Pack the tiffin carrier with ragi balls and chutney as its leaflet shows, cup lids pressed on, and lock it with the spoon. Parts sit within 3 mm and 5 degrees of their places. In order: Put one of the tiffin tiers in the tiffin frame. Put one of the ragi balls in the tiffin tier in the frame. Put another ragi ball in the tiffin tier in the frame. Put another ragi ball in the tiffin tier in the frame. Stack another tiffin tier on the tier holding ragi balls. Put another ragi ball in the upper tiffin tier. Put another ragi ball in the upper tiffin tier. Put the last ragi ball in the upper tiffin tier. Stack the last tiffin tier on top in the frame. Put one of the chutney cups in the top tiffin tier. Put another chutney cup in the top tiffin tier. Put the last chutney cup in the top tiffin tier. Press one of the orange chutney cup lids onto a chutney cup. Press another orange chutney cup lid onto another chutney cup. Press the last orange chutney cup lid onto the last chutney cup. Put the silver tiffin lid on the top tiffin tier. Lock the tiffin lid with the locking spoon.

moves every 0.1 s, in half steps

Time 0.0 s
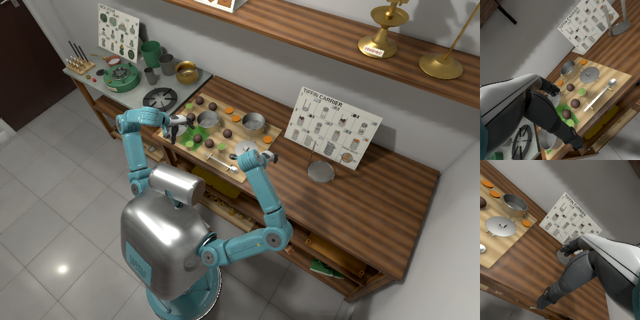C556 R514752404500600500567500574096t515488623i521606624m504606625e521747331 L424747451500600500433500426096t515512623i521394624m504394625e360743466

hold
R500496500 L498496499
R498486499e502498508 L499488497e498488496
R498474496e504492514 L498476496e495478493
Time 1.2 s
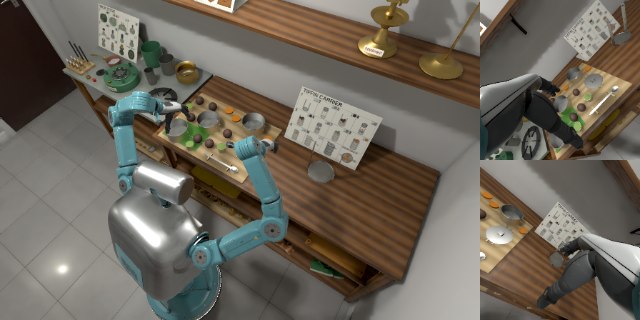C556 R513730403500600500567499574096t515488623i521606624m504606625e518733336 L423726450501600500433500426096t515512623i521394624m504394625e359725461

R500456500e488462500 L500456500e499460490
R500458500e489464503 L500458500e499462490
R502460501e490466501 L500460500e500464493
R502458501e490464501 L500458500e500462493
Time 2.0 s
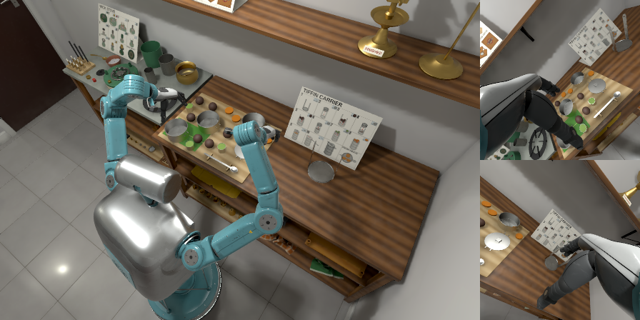C556 R513713403500600500567500574096t515488623i521606624m504606625e513717337 L424708450501600500433500426096t515512623i521394624m504394625e359709458

R502458501e488464505 L502456501e501460491
R502458501e488466505 L501458503e501462491
R502462501e490468506 L501464503e501466494
R501466503e490470506 L503464502e501466494
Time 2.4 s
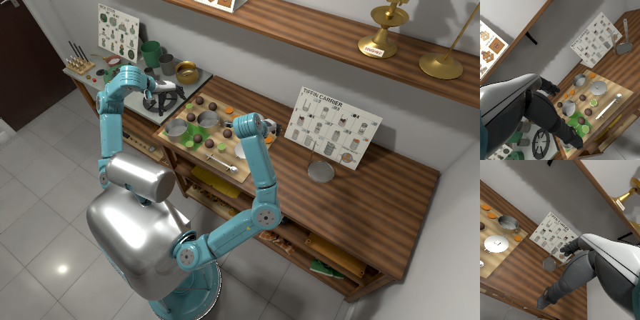C556 R513705403500600500567500574096t515488623i521606624m504606625e510710338 L424700450500600500433500426096t515512623i521394624m504394625e359701456

R501470503500500500500e493472505 L503468502e499466495
R502478504e496476500 L502478501e495472497
L501490503499500502500e497484501
R502500501499500502500
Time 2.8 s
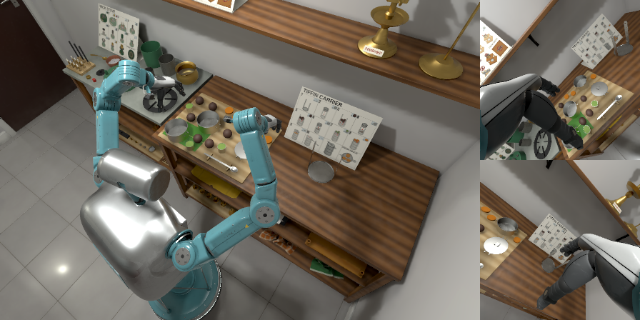C556 R514701404500600500567500574096t515488623i521606624m504606625e509705338 L424695451500600499433499426096t515512623i521394624m504394625e358695456

hold
hold
R498496499
L500498500
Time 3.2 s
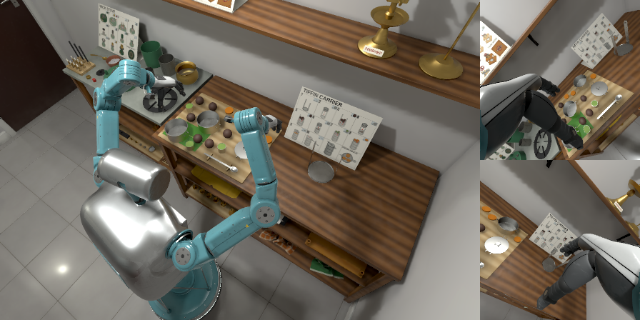C556 R514701404499600500567501574096t515488623i521606624m504606625e509705338 L424695451500600499433499426096t515512623i521394624m504394625e359695456

R500498500 B500500499
B503501493
B507503482
B512505470
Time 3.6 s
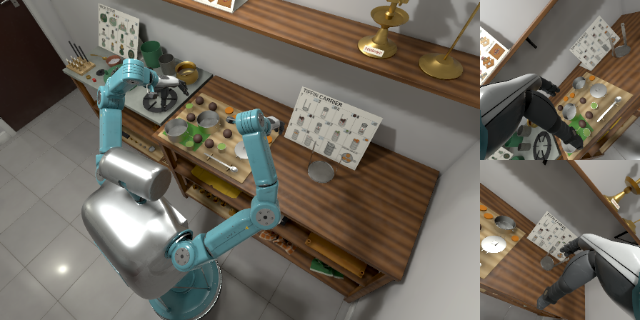C556 R516701402500600500569500572096t515488623i521606624m504606625e510705336 L427695451500600500431500428096t515512623i521394624m504394625e362695458

B516506459
B520507449
L501500498 B523508440
B525509433
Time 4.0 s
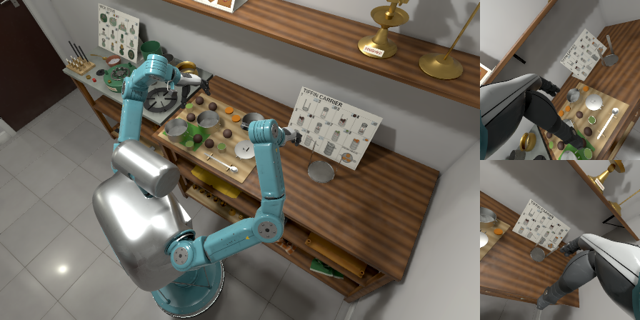C556 R528701390500600500579500561096t515488623i521606624m504606625e512705326 L448695452500600499421499439096t515512623i521394624m504394625e384695468

B527510428
B529510425
B530510424
B529510425
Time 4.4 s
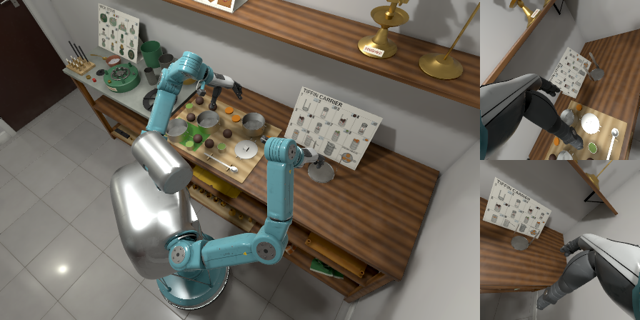C556 R543701366499600500592500539096t515488623i521606624m504606625e511705310 L482696447499600500408499461096t515512623i521394624m504394625e420695478

B528510428
B526509432
B523509439
B520508447
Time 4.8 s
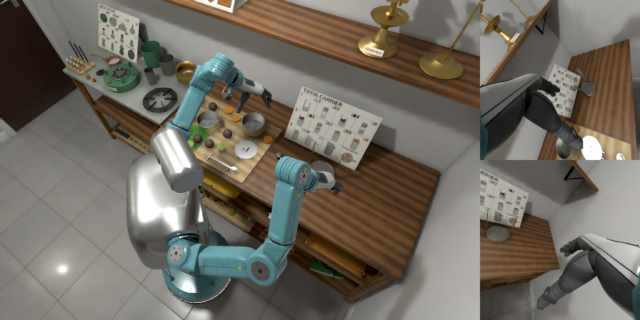C556 R551701345499600500598501519096t515488623i521606624m504606625e508705296 L507696436499600500402499481096t515512623i521394624m504394625e453695480

B517506456
B513504467
B508503478
B503502490
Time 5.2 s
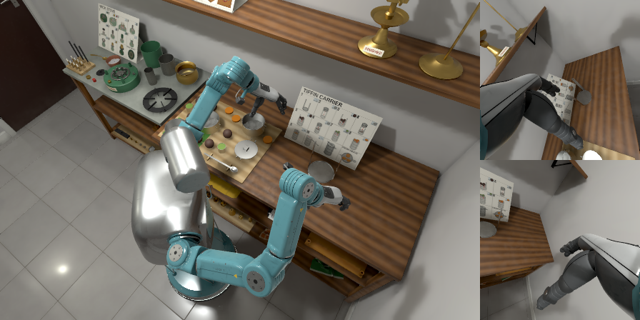C556 R553701335499600500599501510096t515488623i521606624m504606625e505705289 L517696430499600500401499490096t515512623i521394624m504394625e471695477

hold
hold
hold
hold
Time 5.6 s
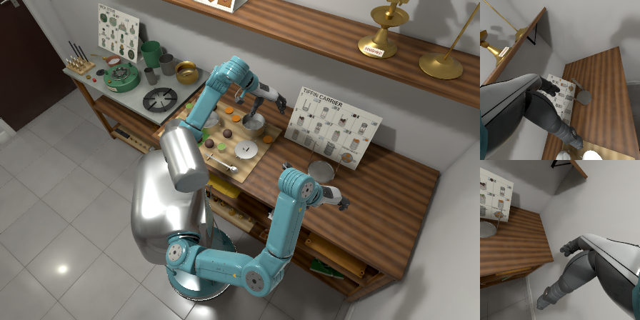C556 R552701335499600500599501511096t515488623i521606624m504606625e505705289 L517696430499600500401499489096t515512623i521394624m504394625e471695477

R493504492501498498500 L499524522501500498500t500496501i500504501m500504500e479512529
R485506482502494497500e490508464 L496548546500498496500t500490501i500510501m500510500e458526557
R479510472500490496500e483508449 L494566566500496493500t500489501i500512501m500512500e450546571
R475510467500488496500e476508442 L496574571501498491500t500487500i500512500m500512500e452562572
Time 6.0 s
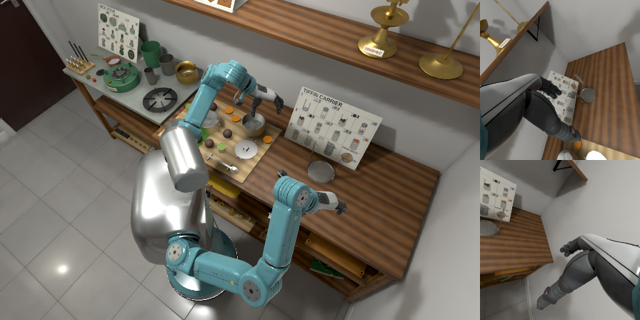C556 R549702331502600500599498516096t515488623i521606624m504606625e503706283 L516706440503600500401503488082t515502624i521406626m504404625e464700487

R473514463503488495500e471512437 L496580574502498492500t500488500i500511500m500512500
R472514461503488495500e466514434 L494580575502496492500t500488500i500511500m500512500
R470514460503488495500e464514438 L490580573501496494500t500487500i500511500m500512500
R469514461503486495500e461514440 L489580575501498494500t500488500i500511500m500512500
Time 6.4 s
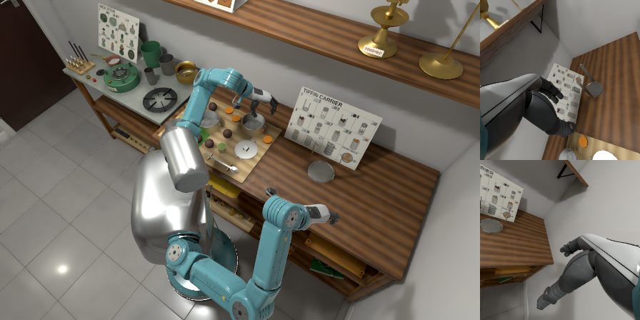C556 R543705323506600503597493524096t515488623i521606624m504606625e496709270 L515723456509600502401509486053t515487624i521419626m504419625e453715500

R469514461503486495500e458518441 L489580575501498491500t500490500i500512500m500512500
R472514461503488495500e461522448 L489580572501496491500t500491500i500512500m500512500
R470514460503488495500 L485580570502496492500t500492500i500506500m500505500
R470516460503486495500 L482582571502498492500t500497500i500504500m500505500
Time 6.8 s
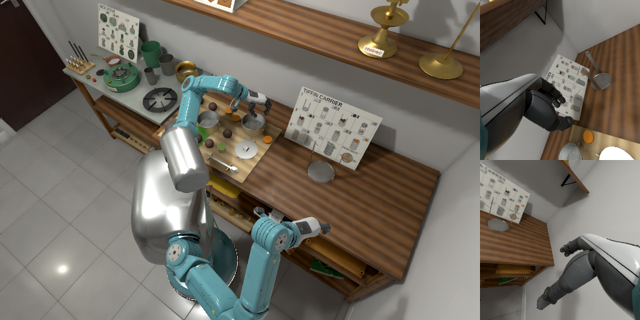C556 R537708315511599506594488533096t515488623i521606624m504606625e488714259 L513740471515599503403516484031t515476625i521431626m504430625e436730507

R472516461503486495500 L481582570502498492500t500497500m500502500
R470514460501488494500 L477582568501496491500t500498499i500504499
R470514460501488494500 L475582567501496491500t501489498i500508498m500504499
R470514460503486495500 L471582566502496492500t500498500i500501500m500501500
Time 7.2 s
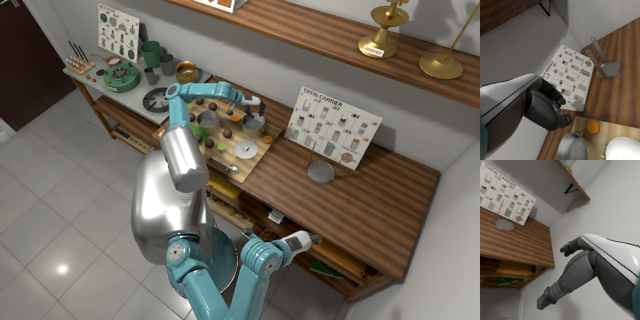C556 R531711307515599508589483542096t515488623i521606624m504606625e480720250 L508757485521598504404522482020t516471623i521437624m504434625e414740507

R473514459503486495500 L468582564502498492500t500501501i500498501e409534473
R473514459503488495500e473518482 L465582561502498492500t499504501m500498500e413534466
R470516460503488495500e449526473 L461582560501496491500i500498500e419532465
R470518460503486495500 L459584559501496491500
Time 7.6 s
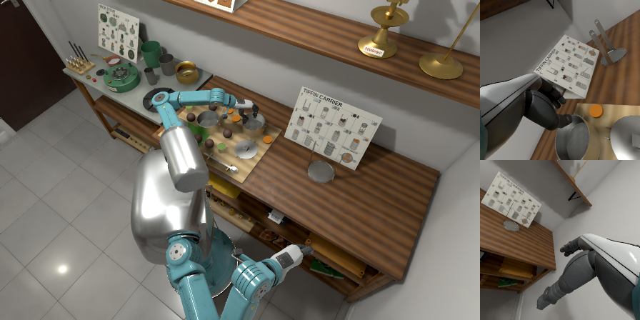C556 R525715299518598512584478549096t515488623i521606624m504606625e470727244 L501775499527596506406528480026t515473624i521433625m504433625e396747500

R472514461501488494500 L457584558502496492500
R476512465501488494500 L461580556502498492500
R479512472502490497500 L465574553501498494500e460512473
R482508476502492497500 L470562545501496494500
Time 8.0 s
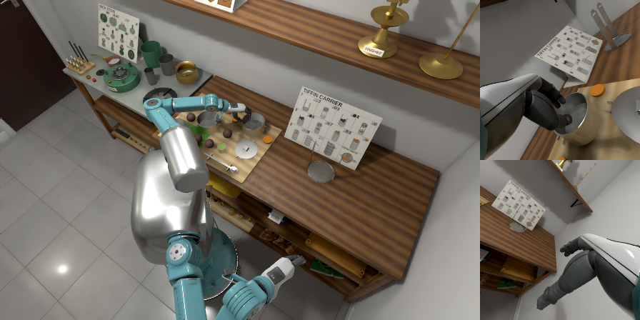C556 R520717292521597515579474556096t515488623i521606624m504606625e459731239 L493791510532594507408533479026t515474624i521433625m504432625e385750493

R490504485 L481538526
L492514509
hold
hold
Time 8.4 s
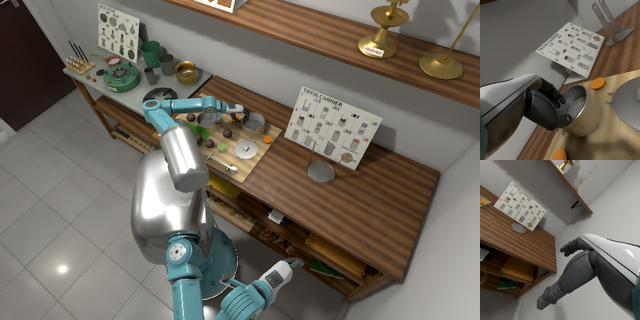C556 R519717291521597515578474557096t515488623i521606624m504606625e456732239 L492794512533594508409534478026t515474624i521433625m504432625e383750491

hold
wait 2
L502518501
L502538501
L501548503
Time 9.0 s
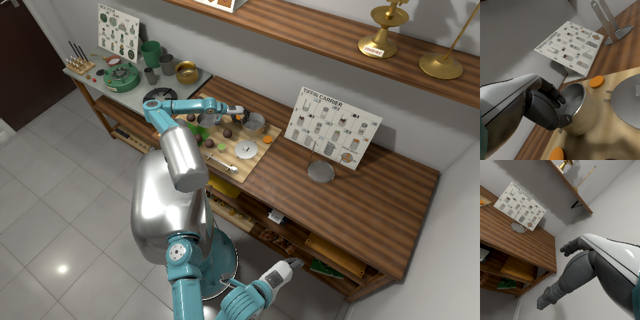C556 R519717291521597515578474557096t515488623i521606624m504606625e456732239 L492798512533594508409534478026t515474624i521433625m504432625e383751492

L499546502501502498500e504518498
L499542502
L500536500500500500500
L500522500
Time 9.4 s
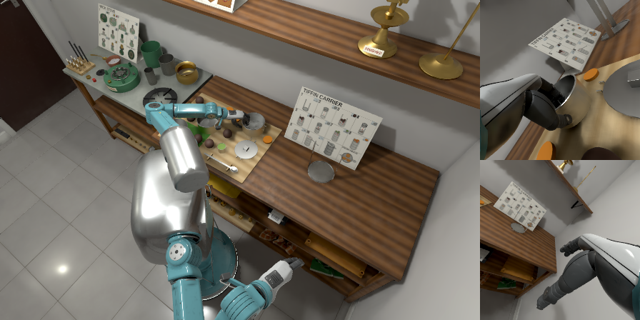C556 R519717291521597515578474557096t515488623i521606624m504606625e456732239 L492806513534594508409535479026t515474624i521433625m504432625e384755492

hold
hold
hold
Lt500494500i500504500m500504500
hold
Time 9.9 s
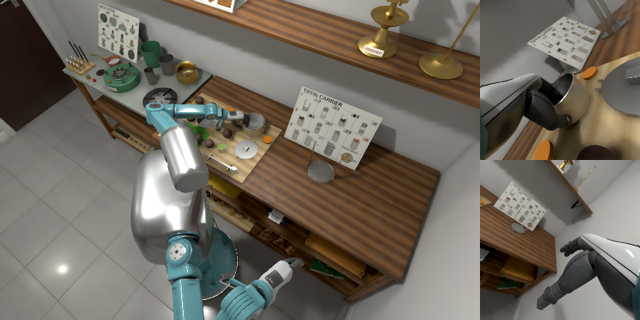C556 R519717291521597515578474557096t515488623i521606624m504606625e456732239 L492808513533594508409534479025t515473624i521434625m504433625e384755492

Li500504500m500504500
Lt500495500i500505500m500504500
Lt500501500m500504500
Lt500501500i500505500m500504500
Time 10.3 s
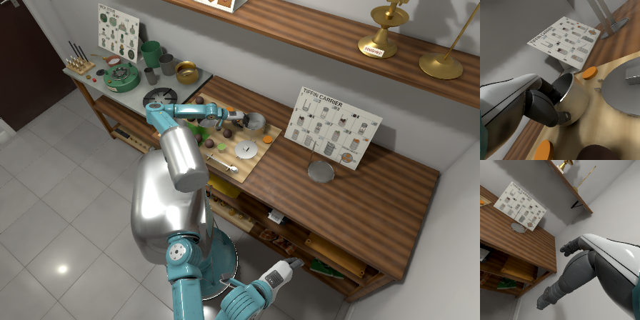C556 R519717291521597515578474557096t515488623i521606624m504606625e456732239 L492808513533594508409534479014t515467625i521439625m504438625e384755492

Li500505500m500505500
Li500505500m500504500
Li500505500m500505500
Li500505500m500505500
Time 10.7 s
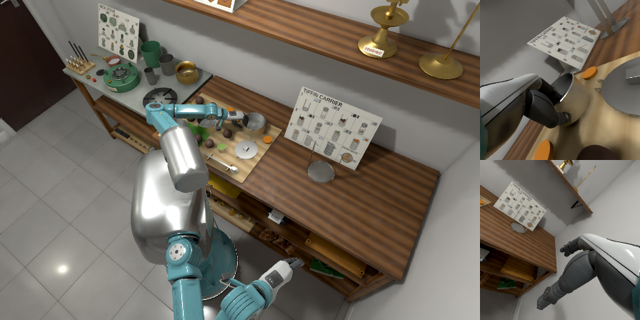C556 R519717291521597515578474557096t515488623i521606624m504606625e456732239 L492808513533594508409534479010t515469625i521445626m504444625e384755492

Li500505500m500505500
Lt500498500i500502500m499500500
Lt501488497i499506497m500502499
Lt502476492i499514494m500506497
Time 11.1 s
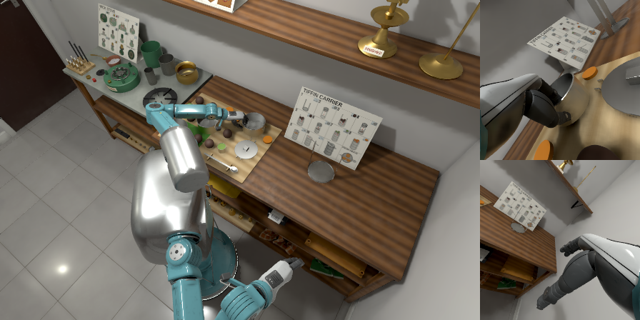C556 R519717291521597515578474557096t515488623i521606624m504606625e456732239 L492808513533594508409534479004t515467624i521450625m504447625e384755492

Lt504467485i498520489m501511494
Lt504467484i497522488m501510494
Li496522488m501511494
hold
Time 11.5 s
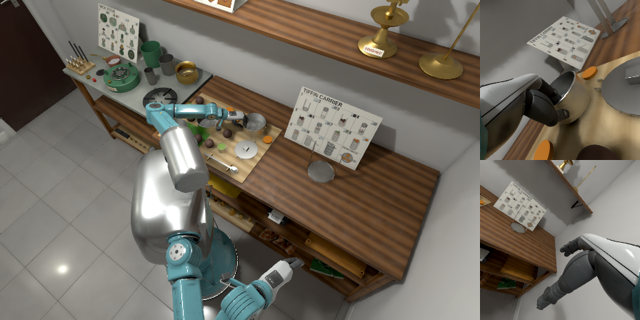C556 R519717291521597515578474557096t515488623i521606624m504606625e456732239 L492808513533594508408534479000t515463623i521451625m504448624e385755492

hold
Lt506469484
hold
hold
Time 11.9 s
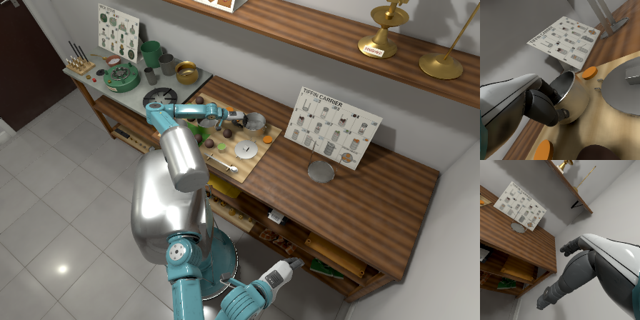C556 R519717291521597515578474557096t515488623i521606624m504606625e456732239 L492808513533594508408534479000t515462623i521451625m504449624e385755492

Lt506469485
hold
hold
hold
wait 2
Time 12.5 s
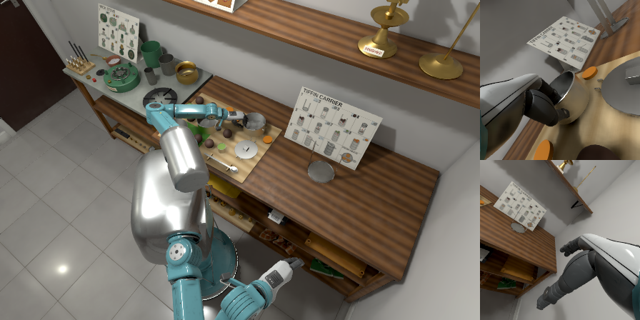C556 R519717291521597515578474557096t515488623i521606624m504606625e456732239 L492808513533594508408534479000t516463623i521451625m504449624e385755492

L500468500
L500438500
Re500502500 L499420497e489474498
L495416493e488480493
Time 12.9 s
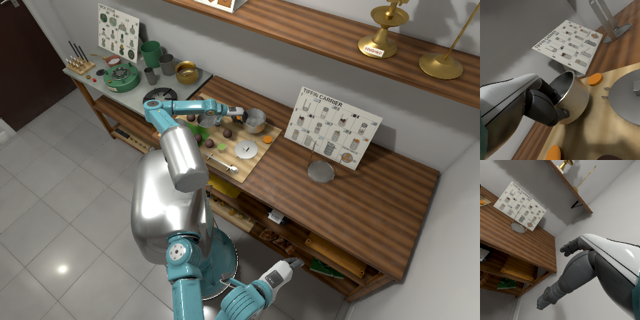C556 R519717291521597515578474557096t515488623i521606624m504606625e456732239 L492800513533594508408534479000t516463623i521451625m504449624e383751492

L485412482e477482484
L473412466e470486476
L462416450
L458416441
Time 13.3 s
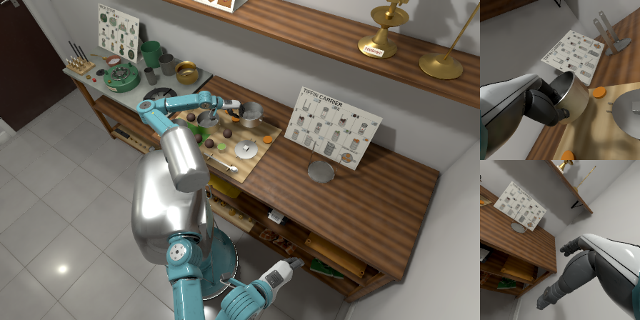C556 R519717291521597515578474557096t515488623i521606624m504606625e457732239 L487779506533594508408534479000t516463623i521451625m504449624e377747487

L467414437
L487412439e496488495
L521414447e532484532
L549414455498500499500e565476563
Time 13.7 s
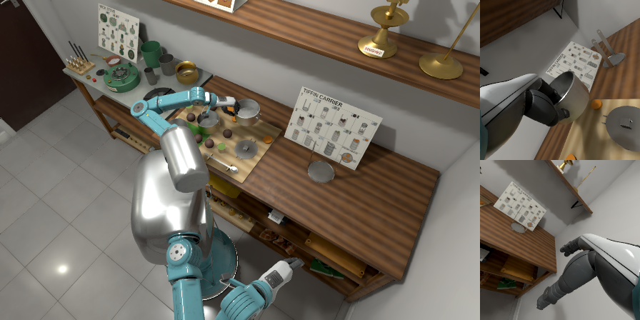C556 R519717291521597515578474557096t515488623i521606624m504606625e456732239 L484761494533594508408534479000t516463623i521451625m504449624e376744486

L567416460498498499500
L570416462
L570416462
L569416461
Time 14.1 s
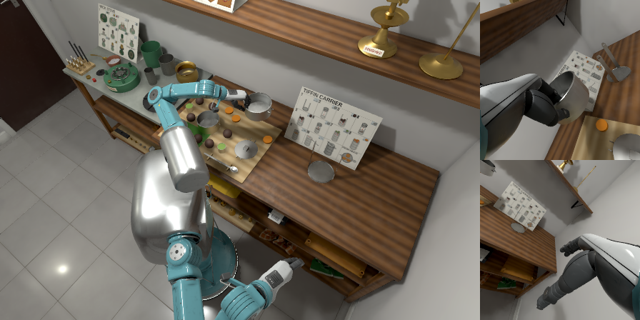C556 R519717291521597515578474557096t515488623i521606624m504606625e456732239 L498744486533594508408534478000t516463623i521451625m504449624e398737501

L570418462500498500500
L570418462
L572422459
Re502500501 L574426455501498498500e660478491
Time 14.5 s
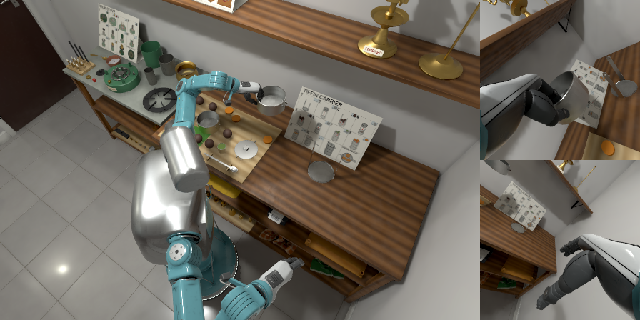C556 R519717291521597515578474557096t515488623i521606624m504606625e456732239 L511729479532594508408533477000t516463623i521451625m504449624e432733508

L577434450
L582442446501498498500
L586460439
L588476435500498500500
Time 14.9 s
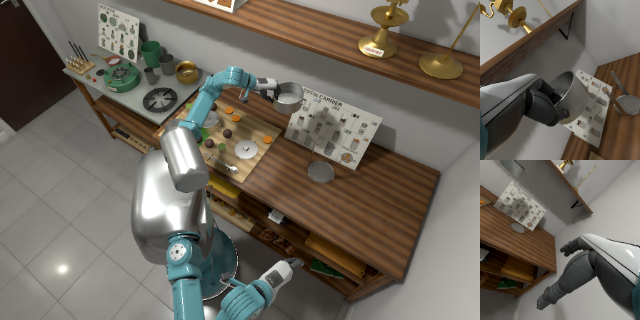C556 R519717291521597515578474557096t515488623i521606624m504606625e456732239 L530715466532595508409532475000t516462623i521451625m504449624e460727500

L586500432
L582524430501498498500
L574548432
L566562434e548518465
